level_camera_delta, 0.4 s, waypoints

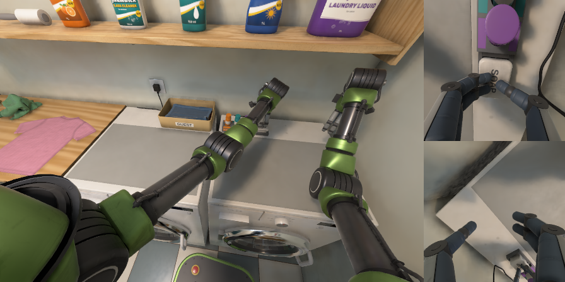R 519 444 516, 0 100 0, -66 0 -75, 62, tips 0 -40 145, 12 39 146, -12 39 146. L 261 529 629, 0 100 -2, 14 2 99, 7, tips 0 11 141, 12 -13 143, -12 -13 143. Base. Camera 584, 0 73 69, 100 0 0

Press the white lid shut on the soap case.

R500501501500500500501t500500500i500500500m500500500 L498520498498500501516t500508504i500493503m500493503 B500500500
